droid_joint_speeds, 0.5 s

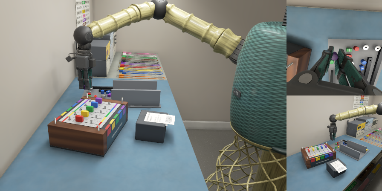R joints 117 34 54 85 -65 -74 58, 854 -215 106, 1 0 -100, -31 -95 -1, 15. Torso joints 573. Base. Camera 708 902 511, -11 -92 -38, -99 10 4

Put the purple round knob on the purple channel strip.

[0.09, -0.21, 0.10, 0.04, 0.12, -0.07, 0.26, 1.00, -0.001, 0.000, 0.000, 0.000]
